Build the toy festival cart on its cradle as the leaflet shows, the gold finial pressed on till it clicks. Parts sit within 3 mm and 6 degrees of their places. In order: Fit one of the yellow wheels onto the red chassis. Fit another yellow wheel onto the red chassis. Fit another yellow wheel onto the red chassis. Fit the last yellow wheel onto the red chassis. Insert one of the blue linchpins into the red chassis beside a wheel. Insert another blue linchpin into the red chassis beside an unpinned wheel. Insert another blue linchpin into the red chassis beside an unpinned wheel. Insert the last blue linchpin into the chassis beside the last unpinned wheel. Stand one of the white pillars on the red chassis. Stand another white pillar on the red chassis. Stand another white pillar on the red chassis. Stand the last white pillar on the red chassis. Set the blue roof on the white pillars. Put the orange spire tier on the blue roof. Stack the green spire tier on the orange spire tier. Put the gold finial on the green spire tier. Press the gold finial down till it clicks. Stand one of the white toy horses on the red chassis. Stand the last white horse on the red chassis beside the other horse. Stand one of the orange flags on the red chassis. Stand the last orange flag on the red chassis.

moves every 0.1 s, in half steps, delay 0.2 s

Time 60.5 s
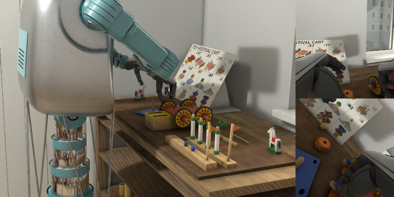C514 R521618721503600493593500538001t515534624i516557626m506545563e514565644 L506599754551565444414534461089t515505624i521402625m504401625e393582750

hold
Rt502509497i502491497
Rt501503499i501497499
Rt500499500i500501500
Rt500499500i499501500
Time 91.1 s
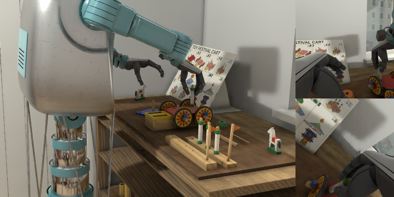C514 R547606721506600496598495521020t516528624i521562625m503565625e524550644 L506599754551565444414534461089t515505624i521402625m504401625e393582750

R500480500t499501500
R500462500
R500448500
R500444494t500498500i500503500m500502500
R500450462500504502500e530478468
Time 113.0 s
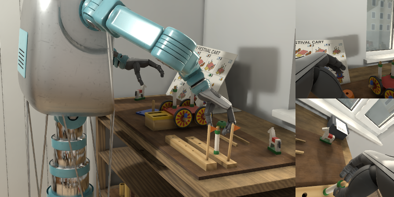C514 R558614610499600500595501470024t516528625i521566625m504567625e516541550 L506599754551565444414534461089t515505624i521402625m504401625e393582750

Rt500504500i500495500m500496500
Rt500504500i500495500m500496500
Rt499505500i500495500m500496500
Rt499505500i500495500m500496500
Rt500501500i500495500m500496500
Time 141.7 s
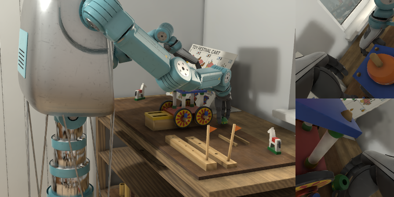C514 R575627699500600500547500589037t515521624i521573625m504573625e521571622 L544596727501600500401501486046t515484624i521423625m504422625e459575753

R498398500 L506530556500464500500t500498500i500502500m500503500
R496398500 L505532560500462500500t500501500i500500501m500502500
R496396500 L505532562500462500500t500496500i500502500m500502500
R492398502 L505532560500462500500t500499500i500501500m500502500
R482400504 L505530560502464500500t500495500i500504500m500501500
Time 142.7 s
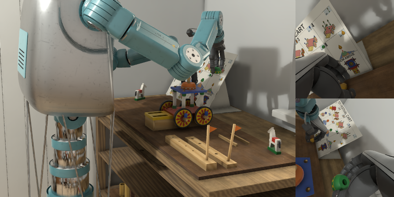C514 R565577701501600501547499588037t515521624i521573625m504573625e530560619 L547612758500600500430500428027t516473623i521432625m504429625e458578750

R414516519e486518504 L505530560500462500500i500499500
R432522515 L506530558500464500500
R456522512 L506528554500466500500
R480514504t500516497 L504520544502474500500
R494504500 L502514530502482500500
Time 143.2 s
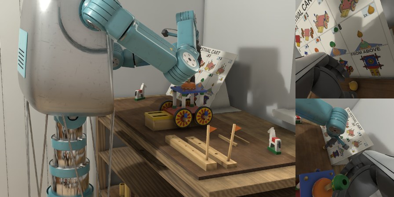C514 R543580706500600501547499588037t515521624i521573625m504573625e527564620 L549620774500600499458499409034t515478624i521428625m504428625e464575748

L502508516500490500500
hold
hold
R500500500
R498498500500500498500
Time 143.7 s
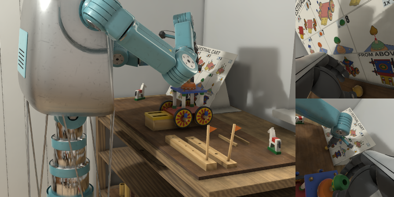C514 R542581706500600500547500589037t514521624i521573625m504573625e526566620 L549622779500600500469499405035t515478624i521428625m504428625e468571747

R496500500500500496500
R498506498500500496500
R500516498
R500526500
R500532502
R500534500
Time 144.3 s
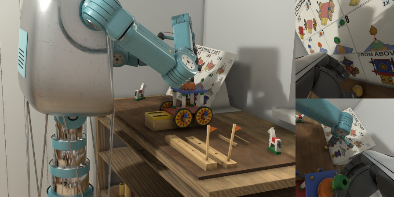C514 R541583706502600500547499588037t514521624i521573625m504573625e525567619 L549622779500600500469500405035t515478624i521428625m504428625e468571747

R500532500
R500520500
hold
hold
Rt502512498i499492499m500496499 L500522500
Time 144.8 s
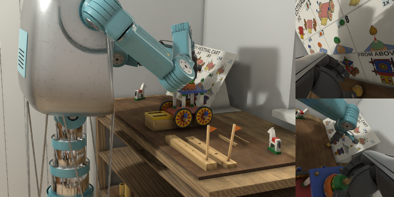C514 R541590706502600500547499588037t514521624i521573625m504573625e523570618 L549622779500600500469500405035t515478624i521428625m504428625e468571747

Rt501504500i500497500m500499500 L500542500t500498500i500502500m500503500
R500502500t500499500i500501500m500501500 L498550498t500492500i500508500m500509500
Rt500499500i500501500m500501500 L500544498502500498500t500489500i500511500m500512500
Rt500498500i500502500m500502500 L500528500t500489500i500511500m500512500
Rt500498500i500502500m500503500 L500510500t500491500i500505500m500506500
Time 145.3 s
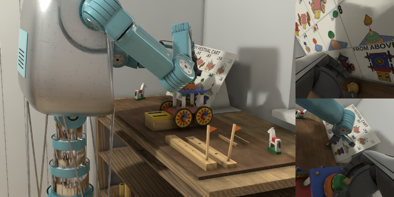C514 R541590706502600501547499588039t514520625i521574625m504574625e523570618 L549629779499600500469499405030t515476624i521431625m504431625e469572745

Rt500494500i500505500m500505500 Lt501497499i500501499m500500499
R500498500t500495500 Lt501493497i499503498m500501498
R500488500t501497500m500502500 Lt502489495i499506497m501503497
R500474500i500501500 Lt501489496
R500464502 Lt501489497i500508498m500505498
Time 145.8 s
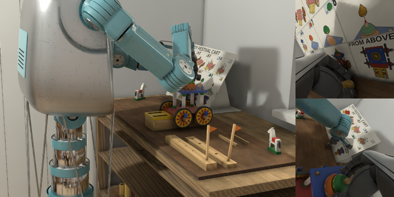C514 R541591706502600500547499589049t514515625i521578625m504579625e523570617 L549633779500600501469501405019t515471625i521437625m504438626e469572744

R500460502 Lm500505499
R500472500
hold
hold
hold
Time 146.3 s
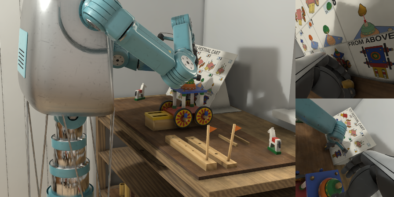C514 R541583706502600501546498589050t515514625i521579625m504580625e525567620 L549633779500600501469501405017t515470624i521437625m504438625e469572744

R508498492500502500500 L500480496500504500500
R518494480498506498500 L498454490500508500500
R528488466496510498500 L498428480500518500500e474506528
R538484452496512496500 L496414468500526502500
R553482436494516496500 L496406462500532502500
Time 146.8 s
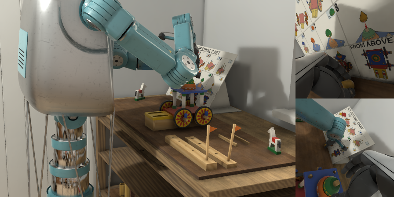C514 R543582704503600500548499588050t515514625i521579625m504580625e525567618 L549628778501600501467501406017t515471624i521438625m504438625e467573745

R563480425494520496500t500503500i500497500m500497500 L496402460498534500500
R569480419494522496500t500505500i500495500m500495500 L496400460498534500500
R571482417492520496500t500505500i500495500m500495500 L496400460500534502500
R571488417490520494500t500505500i500495500m500495500 L496402458500536502500
R571492417492522494500t500505500i500495500m500495500 L496404454500536502500e512474522
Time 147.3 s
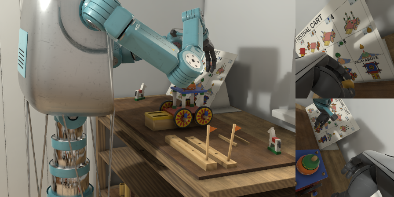C514 R557577687506600495561500579046t515516625i521577625m504577625e529563607 L548604769501600500442501419017t515471624i521438625m504438625e462573752

R571496417492522494500t500500499i500499500m501500500 L496412446500536500500
R571500417492522494500t500505499i500497499m500498499 L495424434498536500500
R571508417492522494500t500502500i500499500m500499500 L493446418498538502500
R569518419492522494500i500498500 L493466408500538502500
R567534423492522494500t500505499i500496500m500498500 L493484400500536500500
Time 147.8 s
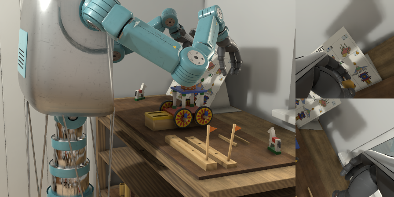C514 R576575665509599486576502565036t515521624i521572625m504572625e531560595 L547580755501600501419501442017t515471624i521438625m504438625e464568756

R563548427492522494500t500499500i500501500m500501500e490500466 L491498396498534500500
R557566434492522494500t500499500i500501500m500499500e488506474 L491506394498534502500
R551576440492522494500m500500501 L491510394500534502500
R546584446492522494500 L491512398500532500500e512498486
R544586448492522494500 L491516406500530500500e512488502
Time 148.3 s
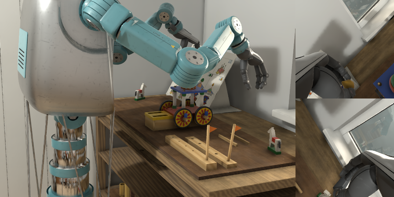C514 R594585644510597477587503549031t515524624i521570625m504571625e529559586 L544576728500600500404500471017t515471624i521438625m504438625e468569750

R542586450494520494500m500500499 L493518428498524500500e510486508
R540580452494518494500 L496518452498516500500e504496500
R532566462494516496500 L498512476498508500500e500500498
R524548474496512496500
R512526488
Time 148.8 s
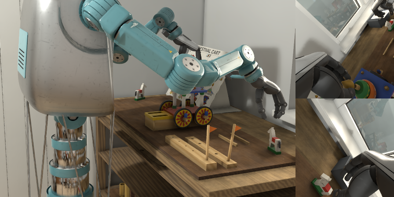C514 R606607630509595469595501531032t515523624i521570625m504570625e526564586 L542580707500600501400500495017t515471624i521438625m504438625e471568748

hold
hold
hold
L500500500500500498500
L498500500502500492500
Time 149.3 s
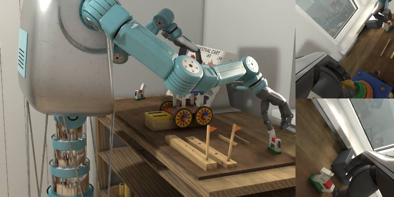C514 R609614626509594467597500526032t515523624i521570625m504570625e526565588 L542581706500600500400500496017t515471624i521438625m504438625e471568748

L496504502502500492500
L498508502
L500510500
L502508500
L500506500
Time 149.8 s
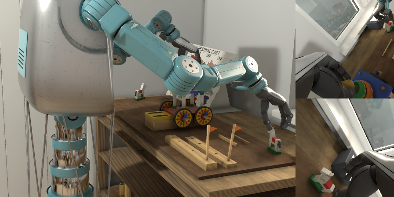C514 R609614626509594467597500526032t515523624i521570625m504570625e526565588 L542582706504600501400504496017t515471624i521438625m504438625e469569749

L500506500
L500506500
L500506500
L500508500
L500508500
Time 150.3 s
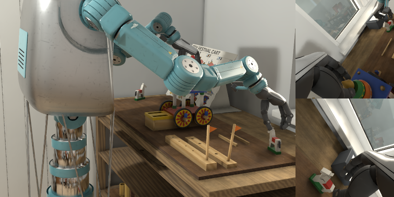C514 R609614626509594467597500526032t515523624i521570625m504570625e526565588 L542583706504600501400504496017t515471624i521438625m504438625e468570749

L500506500
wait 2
Lt500494499i500503499m500502499
Lt500501500i500501500m500501500
Li500499500m500499500
Lt500501500i500498500m500498500
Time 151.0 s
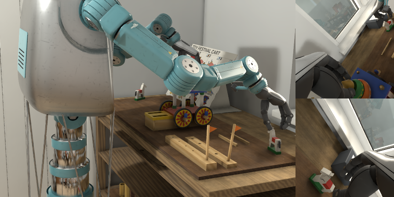C514 R609614626509594467597500526032t515523624i521570625m504570625e526565588 L542585706504600501400504496018t515471624i522437625m504438625e468571749

Lt500502500i500497500m500497500
Lt500503500i500497500m500497500
Lt500505500i500495500m500494500
Lt500503500
Lt500501500
hold
L500494500i499500500
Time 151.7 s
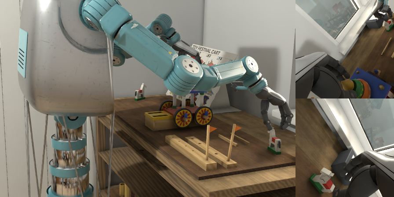C514 R609614626509594467597500526032t515523624i521570625m504570625e526565588 L542585706504600501400504496030t515476624i522431625m504432626e467571749

L500482500
L500478500t500495500i500505500m500506500
Lt500496500
Lt500496500i500505500m500506500
Lt500497500i500505500m500506499
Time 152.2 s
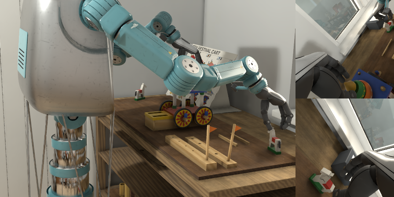C514 R609614626509594467597500526032t515523624i521570625m504570625e526565588 L542583706504600501400504496031t515476624i521431625m504431626e469570749

Lt500497500i500505500m500506499
Lt500497500i500505500m500505500
Lt500497500i500505500m500504500
Lt500496500i500505500m500504500
Lt500496500i500505500m500505500
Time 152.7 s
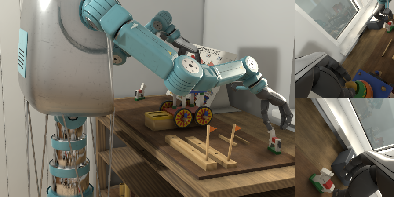C514 R609614626509594467597500526032t515523624i521570625m504570625e526565588 L542582706504600501400504496016t515470624i521439625m504441625e469570749

Lt500494498i499504498m500502499
L500502500
L500506500t500491498i500505498m501504498
L500510500t501493499i500505499
L500514500
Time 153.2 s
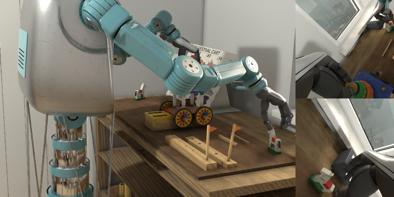C514 R609614626509594467597500526032t515523624i521570625m504570625e526565588 L542582706504600501400504496009t515468624i521443625m504443625e469569749

L498518500500500500500
L498522500
L498522500
L498522500
hold
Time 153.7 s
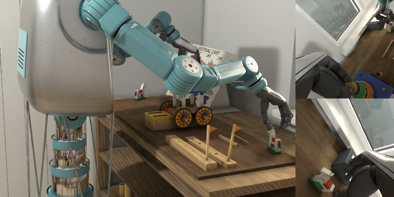C514 R609614626509594467597500526032t515523624i521570625m504570625e526565588 L542582706506600501400506496009t515468624i521444625m504444625e468570749

hold
R504524500 L498510500
R504546502t500502500i500498500m500498500 L498498500t500494498m500503499
R502556502t500504500i500496500m500496500 L500498500t500498500i500501500m500501500
R500548500t500504500i500496500 L500498500t500501500i500499500m500500499
R500528498t500504500i500496500m500496500 Lt500502500i500499500m500499500
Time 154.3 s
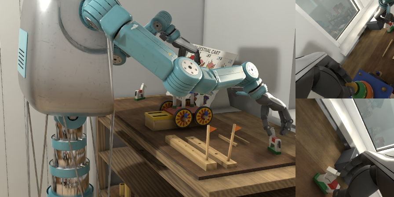C514 R609620626508594467597500526030t515524624i521569625m504569625e525566589 L542582706505600501400505496009t515468624i521444625m504444626e469570749

R500510500t500504500i500496500m500496500 Lt500502500i500498500m500497500
Ri500496500m500496500 Lt500503500i500498500m500497500
Rt500504500i500496500m500496500 Lt500505500i500493500m500492500
Ri500495500m500496500 Lt500503500i500493500
R500500500t500504500i500495500m500496500 L500498500t500501500
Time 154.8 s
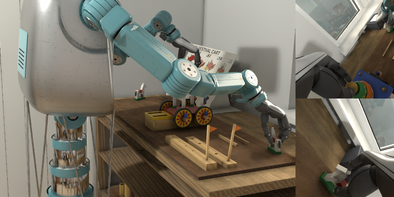C514 R609625626509594467597500526018t515530624i521563625m504563625e525568591 L542582706505600501400505496015t515471625i521441626m504441625e469570749

Rt500504500i500495500m500496500 L500488500t500499500
Rt500501500i500499500m500501500 L500476500
Rt500507498i499496498m500499499 L500470500t500499500
Rt501513495i499492496m500497498 L498474500
Rt501517494i499489496m500494498 L500484500
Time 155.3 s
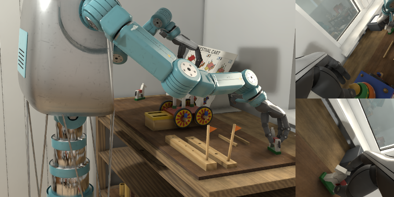C514 R609625626509594467597500526013t515531625i521559626m504560625e525568591 L542579706505600501400505496022t515473625i521435626m504435625e470569749

L500494500
hold
hold
hold
Le498520474
Le494540446
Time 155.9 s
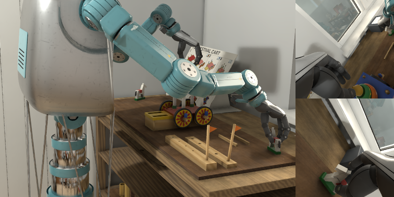C514 R609625626509594467597500526011t515533624i521559625m504560625e525568591 L542575706505600501400505496022t515472625i521435626m504435625e471567748

L500500498e493544430
Le491540426
Le491534422
Le493526428
hold
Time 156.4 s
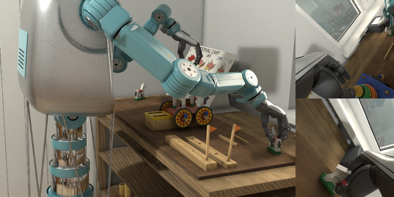C514 R609625626509594467597500526011t515533624i521559625m504560625e525568591 L542575706505600500400505496022t515472625i521435626m504435625e470575735

hold
L500500502
hold
hold
R490482504498496500500 L498504514500492498500t500504500i500495500m500495500e494502512
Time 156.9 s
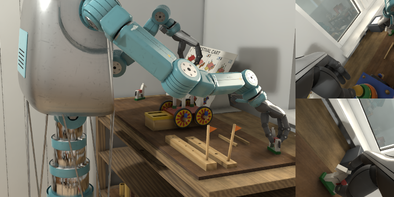C514 R609625626509594467597500526011t515533624i521559625m504560625e525568591 L542575706505600501400505496022t515472625i521435626m504435625e469579726

R476464510498490500500 L496508532500482498500t500505500e488502532
R452452522496480500500 L494514550498474496500e482502552
R432450529496472500500 L493516560496468494500e476502558
R422450533494466500500 L491518566496464494500e472506546
R420450533494464500500 L491518568496464494500
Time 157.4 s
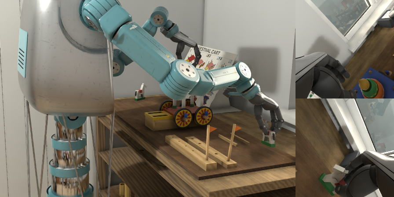C514 R602617629513593466593500536011t515533624i521559625m504560625e523568586 L541577714507600501402507482031t515476625i521430626m504430625e467579732

R418450535494462500500 L491520570498464494500
R418452537494464502500 L491520570498462494500
R418458541494464502500 L489518568498462492500
R418464543494464500500e502488486 L485516566496462492500
R416474547492464500500 L479514564496462494500
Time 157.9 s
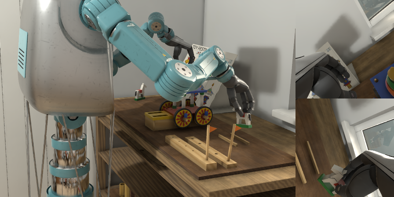C514 R581604639525591468577502564011t515533624i521559625m504560625e519566574 L539582732513599501414511450032t515477625i521430626m504430625e459582740

R416480551492464500500 L473510562498462494500
R416488557494462502500 L465508560498464494500
R418496557494462502500 L460504558498464494500
R417500559494464500500 L456502556498462494500
R417500561494464500500 L454500554498462494500
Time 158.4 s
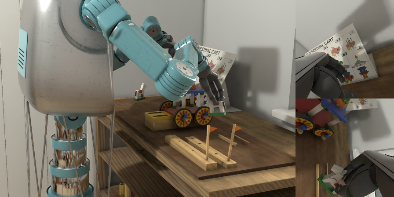C514 R559598652536589472551506586011t515533624i521559625m504560625e520566574 L532585749518598503437514424032t515477625i521430626m504430625e452585741

R417502561494464500500 L454500554496462494500e476506508
R419504561494464500500 L454500554496464494500e476504510
R421506563494464500500 L454500554498464494500e478506506
R425508565494464500500 L454500552498462494500e480506504
R427512569494464500500 L454504552496462494500
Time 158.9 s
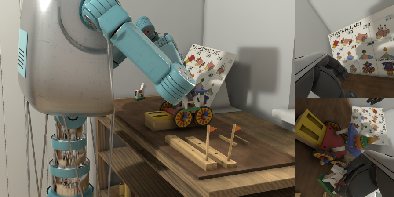C514 R538599668544587481520511597011t515533624i521559625m504560625e520571584 L520585763523597507468514406032t515477625i521430626m504430625e445587743

R431514571494464500500 L456506554496462494500e486508488
R433516573494464500500 L458512554498462494500e492512474
R435518571494464502500 L462520552498462496500
R435518571496464502500t502515495m501494497 L466528550498464496500
R441518568496468500500 L470534550498464494500
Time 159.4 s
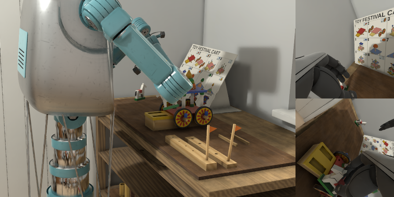C514 R519603688550586491488517598011t515533624i521559625m504560625e520575601 L508587777525596512503512401032t515477625i521430626m504430625e440590741

R456524550496476500500 L474540550498462492500e490504498
R474528530498484500500 L476544550496462494500e492500504
R490520512 L476544550498462494500e496500502
L476544548498462494500e502500498
L478546548496464494500
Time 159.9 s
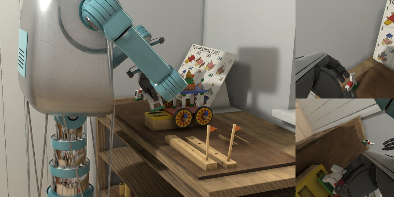C514 R508609701551586499466521592011t516533624i521559625m505559625e517576615 L501597791525595518537508407032t515477625i521430626m504430625e438591739

R500500500 L478544550498464494500
L478544548498464494500
L478542544498466494500
L482534536498472494500
L488524526498480496500
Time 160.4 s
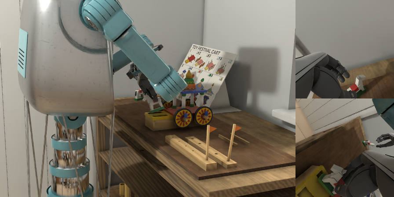C514 R508609701551586499466521592011t516533624i521559625m505559625e517577615 L494609804523594524566503425032t515477625i521430626m504430625e440591739

L494512514500488498500
L498504506
hold
hold
R500498502500500506500
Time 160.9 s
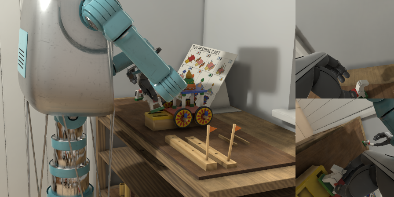C514 R508609701551586500466520592011t516533624i521559625m505559625e517577615 L492613809523594526575500434032t515477625i521430626m504430625e442590740

R502498504498500512500
R504498504498502516500
R502496504498502514500
R502500502
R502504500500500502500
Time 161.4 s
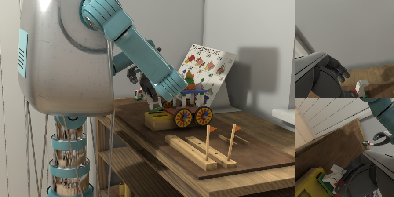C514 R508609702543590498465518592011t516533624i521559625m505559625e517576615 L492613809523594526575500434032t515477625i521430626m504430625e442590740

R500508498
R498510500
R496506502
R494502502
R496502498508498504500
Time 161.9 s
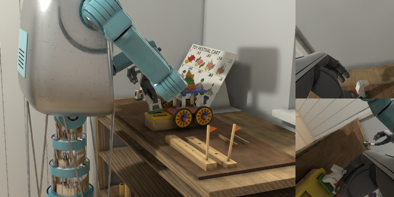C514 R508610702541591498465518592011t515533624i521559625m505559625e517576615 L492613809523594526575500434032t515477625i521430626m504430625e442590740

R498500494518498508500
R504502488524496514500
R508504486524496516500
R510506492514498518500
R510508498502500518500e512490486
